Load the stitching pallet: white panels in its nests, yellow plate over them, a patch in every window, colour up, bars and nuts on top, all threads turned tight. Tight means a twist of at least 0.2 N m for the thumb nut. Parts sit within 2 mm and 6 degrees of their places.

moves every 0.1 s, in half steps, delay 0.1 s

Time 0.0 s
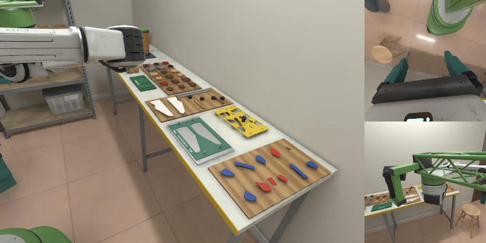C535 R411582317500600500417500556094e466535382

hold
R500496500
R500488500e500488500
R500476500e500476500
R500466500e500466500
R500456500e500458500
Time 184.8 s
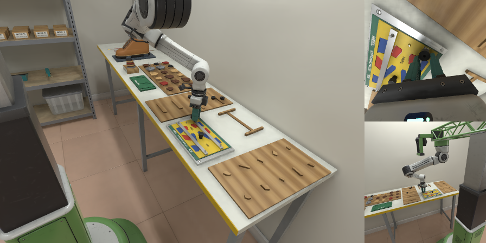C535 R526638459500600500535500594027e457538479

R437500527
R445500518
R480500499
R531500478
R563500473
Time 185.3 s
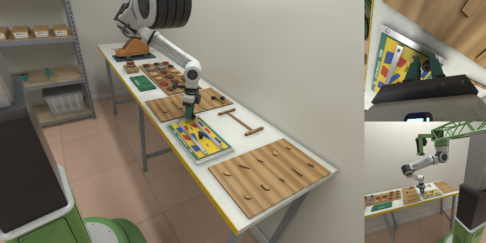C535 R517638462500600500535500594027e450533477

R553500483
R520500501
R469500522
R435500527
R445500518
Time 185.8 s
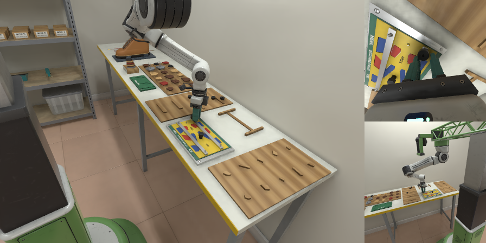C535 R522638461500600499535501594028e452535477

R480500499
R531500478
R563500473
R553500483
R518500502
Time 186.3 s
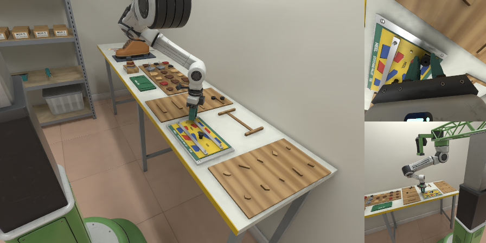C535 R523639459500600500535500594028e455537478

R469500520
R437500527
R445500520
R480500499
R530500478
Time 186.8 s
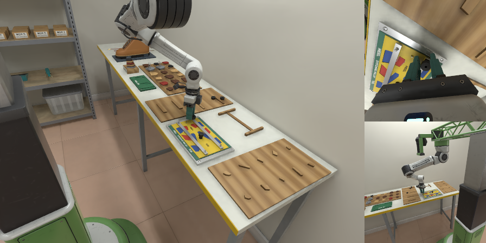C535 R517639462500600500535500594027e449534476

R563500473
R553500483
R520500501
R469500520
R435500527
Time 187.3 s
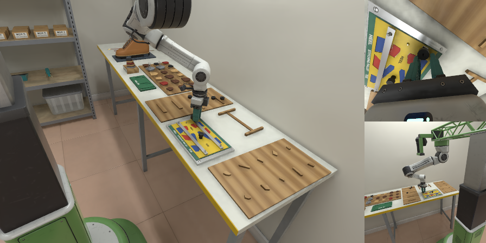C535 R526639459500600500535500594028e457539478

R445500518
R480500499
R530500478
R563500473
R553500481
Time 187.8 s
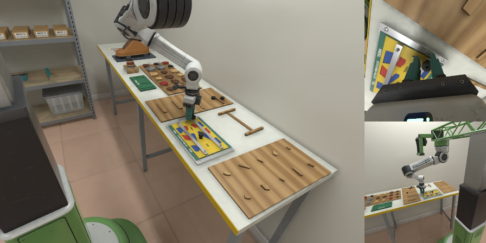C535 R519639461500600500535500594028e451536476

R520500501
R471500521
R437500527e449466488
R445498518
R480498499
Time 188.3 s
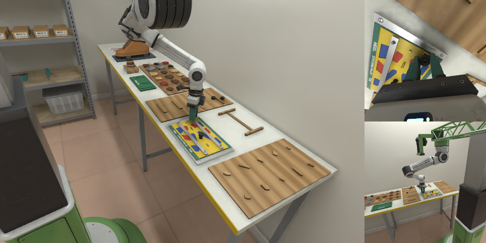C535 R520639461500600499535501594028e451536477

R529500479
R563500473
R553500483
R520500501
R469500522
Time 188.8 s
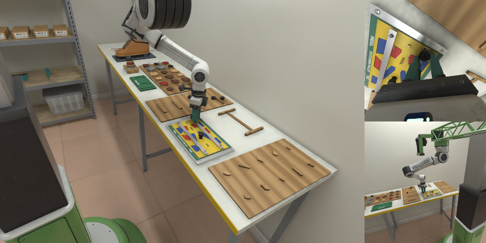C535 R526639459500600500535500594027e457539478

R437500527
R440498522
R477498500
R529500481
R561500474
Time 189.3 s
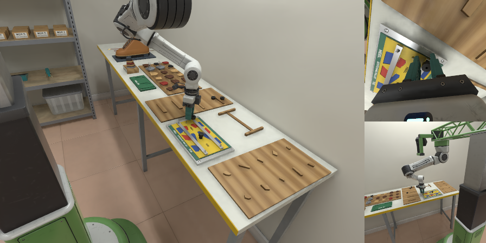C535 R517639462500600500535500594027e449535476

R556500480
R521500499
R471500519
R439500526
R444500520
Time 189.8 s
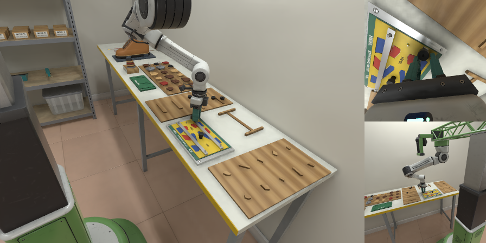C535 R524639459501600499535501594028e455538478

R479498501
R512498491
R529500492
R524500491
R509500497
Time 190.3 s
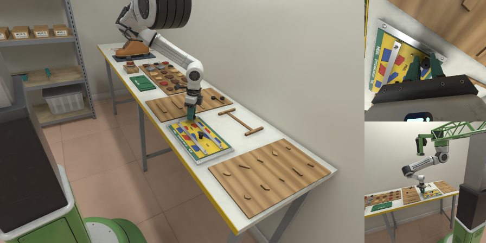C535 R521639461500600500535500594027e452537477

hold
R502500499500500500473
hold
hold
hold
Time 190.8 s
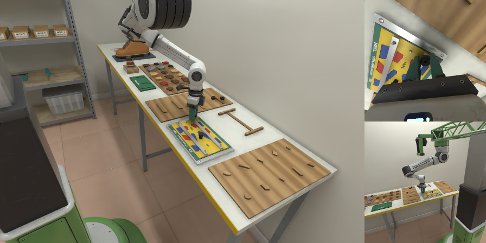C535 R521639460500600500535500594026e453537477

hold
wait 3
R498498501500534500500
R498498501500568500500
R500498500500584500500
R502498499500578500500
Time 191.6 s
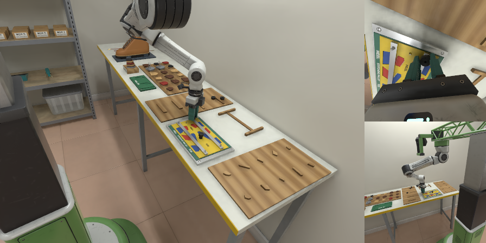C535 R521639460500600500562500578026e458531481

R500498500500548500500
hold
R500498500500504500500
hold
R500498500500506500500
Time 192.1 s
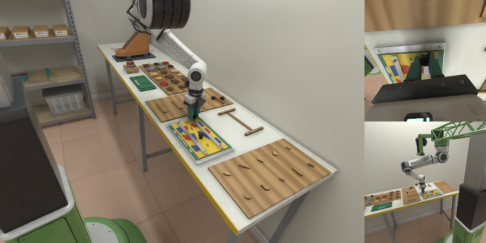C535 R521639460500600500582500557024e461529483

R500498500500526500500e497500499
R500498500500544500510e500498500
R500498500500534500509
hold
hold
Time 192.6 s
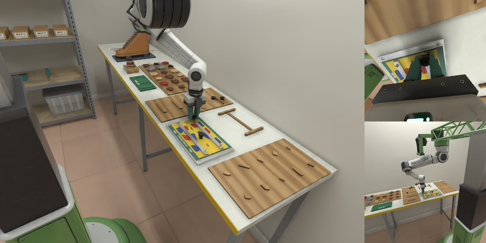C535 R521639461500600500592500539030e461528483

hold
hold
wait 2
R500494500
R500488500500500500503
R499478503e481496494
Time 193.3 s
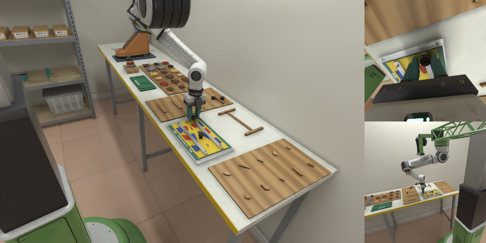C535 R521638461500600500592500538033e461527483

R500472511e466500489
R498476535500498500500e466500487
R498484560e465506485
R497492586500498500500e475500490
R497498603500496500500e490494497
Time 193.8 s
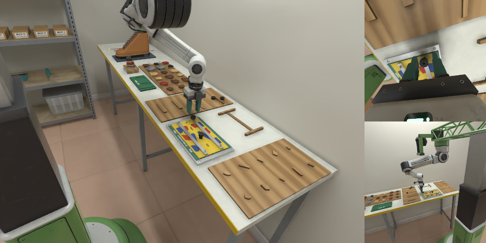C535 R521633468500600500592500539036e454528480

R499498615502496499500
R499500615502496499500
R497500616500496500500
R496500614500496500500
R497498611
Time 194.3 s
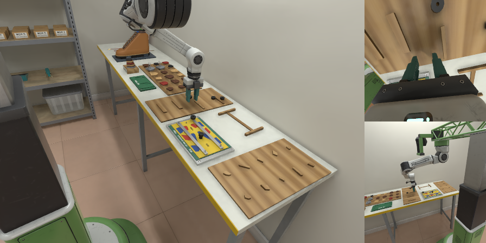C535 R520633501500600499591501542036e456529481

R497500603502498499500e531512510
R499506579502498499500
R498512554502498499500
R499516528
R500516511
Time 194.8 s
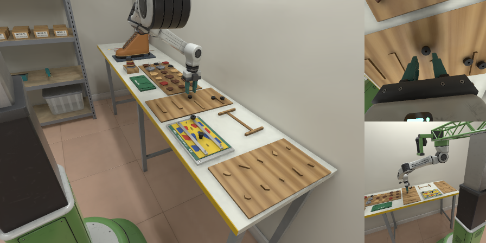C535 R520634523500600500590500544036e462533482

R500512500
R499506498
hold
hold
R502500499
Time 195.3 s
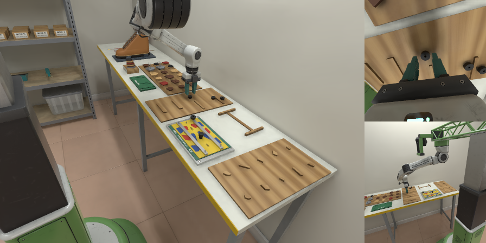C535 R520637523500600500590500544036e463534482

hold
hold
hold
R500510500
R500522500500498500500
R500526500
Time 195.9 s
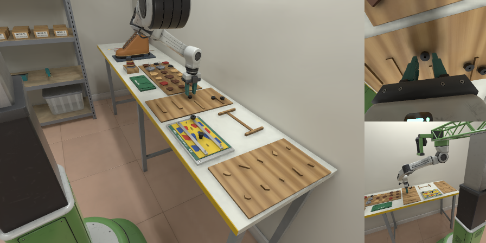C535 R520639523500600500589500545036e464536482

R500520500
R498512501
R499508498
hold
R500500500
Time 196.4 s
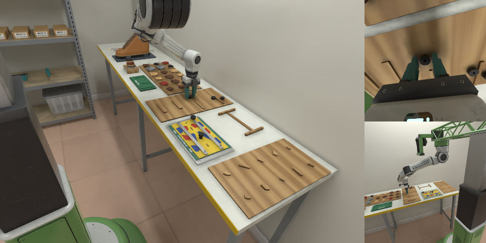C535 R520643523500600500589500545036e465539481

R500498500500500500464
R500498500
hold
hold
hold
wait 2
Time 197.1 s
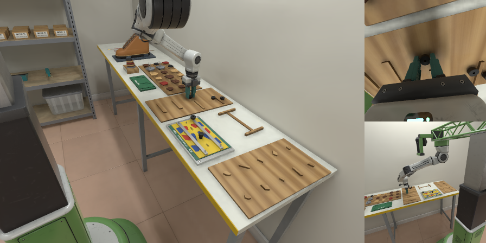C535 R520643523500600500589500545026e465539481

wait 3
R500492500
R499482498
R500468494
R501460485e485464505
R504458458
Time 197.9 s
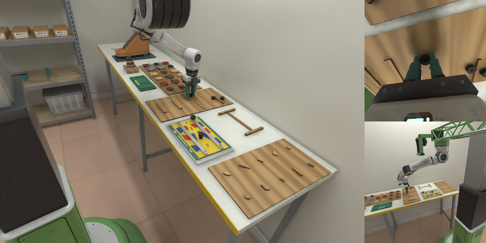C535 R520638522500600500589500545025e462534482

R507466430
R508478404
R511488388e478474497
R512496379e487482498
R512498379e496492499
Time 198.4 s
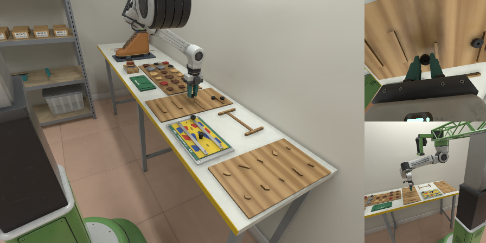C535 R522631499500600501589499545025e456526481

R510500380
R510500380
R510500380
R512500381
R512500379
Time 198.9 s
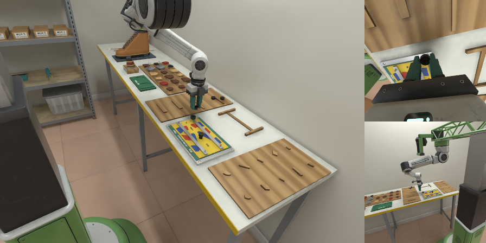C535 R525631466500600501589499545025e457530481

R510500380
R510500380
R512500381
R512498381
R510498380
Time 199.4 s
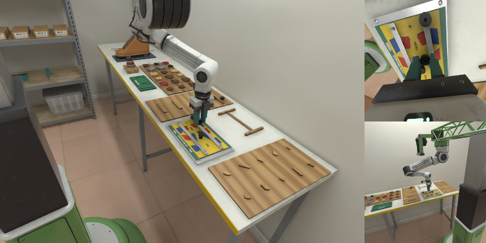C535 R528632434500600500589500545025e467545479

R510500380
R510500386
R509500407
R505500432e539556467
R503502461e519534476
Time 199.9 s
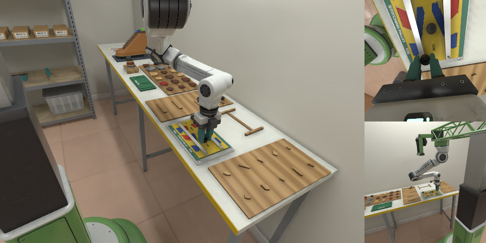C535 R530632405500600500589500545025e482565471

R500504483
R501508496
R500512500
R500510500
hold
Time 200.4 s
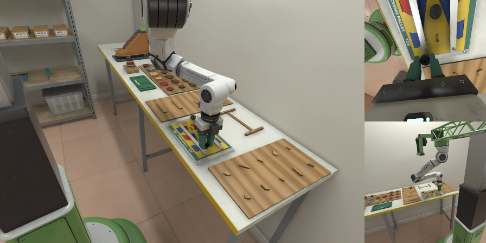C535 R530634402500600500589500545025e483567470

R500500500
R500500500
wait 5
R500504500
R500506500
R500508500
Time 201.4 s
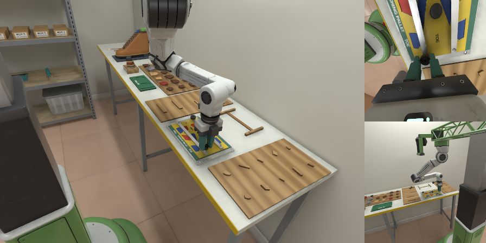C535 R531635402500600500589500545025e483567470

R500508500500502500500
R500508500500516500500
R500508500500532500500
R500508500500544500500
R500506500500548500500e540478517
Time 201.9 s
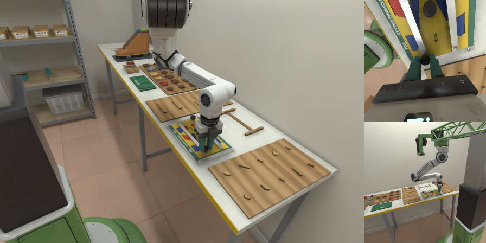C535 R531637402500600500595500530025e486565471

R500504500500532500500
hold
hold
R500504500500500500510
hold
R498504501
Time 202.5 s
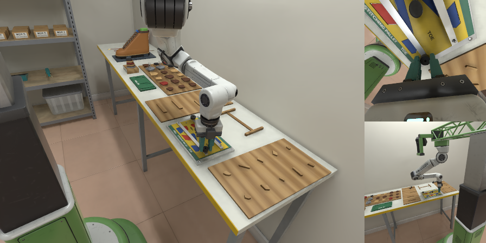C535 R531637402500600500599500511025e492562474

R496504499
R494500496
R499500479500500500492
R503500467
R510500475
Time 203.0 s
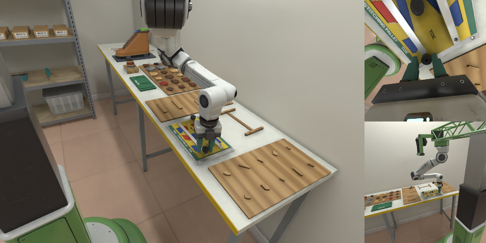C535 R530638399500600500599500511035e494565472

R514500497
R505500538
R495500568
R491500558e461456527
R489500517
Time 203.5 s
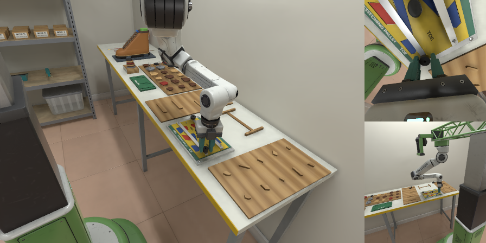C535 R531638404500600500599500511028e492560475

R495500463500500500500
R505500432
R509500443
R509500484
R505500537
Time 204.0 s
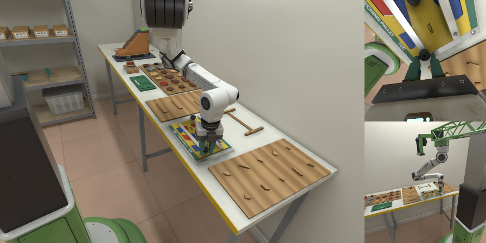C535 R531638397500600500599500511027e495566471

R495500568e460450536
R491500557
R489500517
R495500463
R505500432
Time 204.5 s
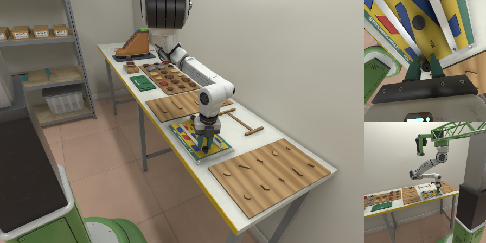C535 R530638406500600500599500512028e490561474

R509500443
R509500484
R505500537
R495500568e459450534
R491500557
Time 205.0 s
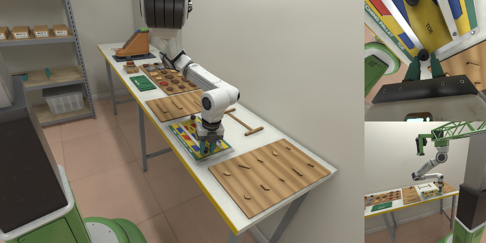C535 R531638402499600500599501511029e491561474

R489500517
R495500463
R505500432
R509500443
R508500482
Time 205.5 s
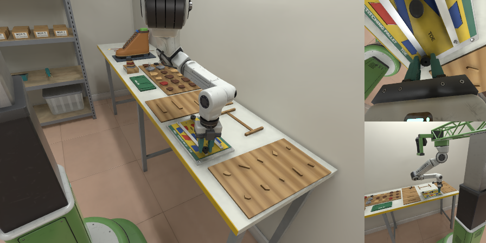C535 R531639400501600500599499512028e492564472

R504500535
R495500568e460450536
R491500557
R489500517
R495500463
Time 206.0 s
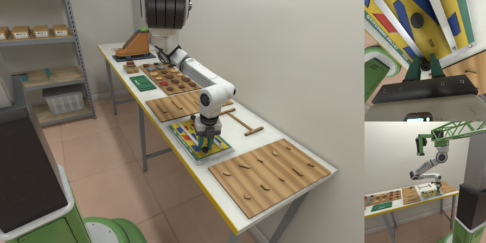C535 R530639407500600500599500512027e488559475

R505500432
R509500443
R508500482
R505500537
R496500567e459450534
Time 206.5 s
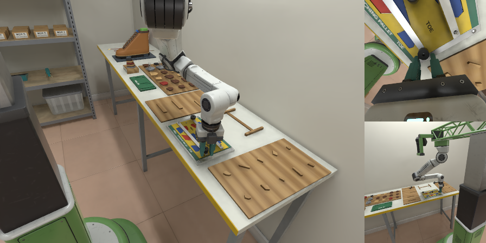C535 R531639398500600500599500511028e493565472

R492500554
R489500517
R496500465
R504500433
R509500442
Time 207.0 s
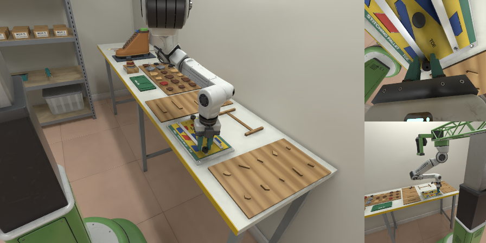C535 R530639404500600500599500512029e489562474

R510498481
R505498537
R495500568
R491500557e461458527
R489500517
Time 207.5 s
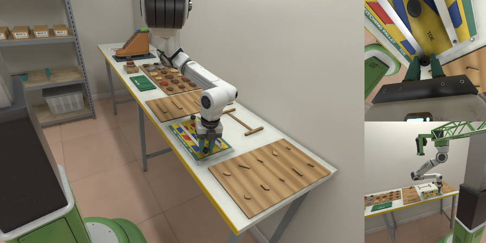C535 R531639406500600500599500512027e488560475

R495498463
R505498432
R509498443
R509498484
R505500537
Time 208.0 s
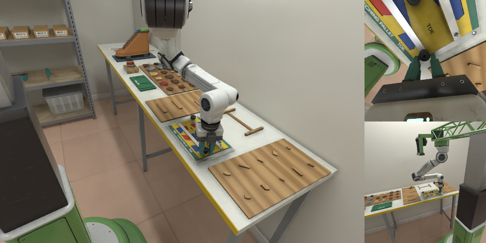C535 R531639397500600500599500512027e493567470

R496500567e462452535
R491500557
R490500519
R496500465
R506500434
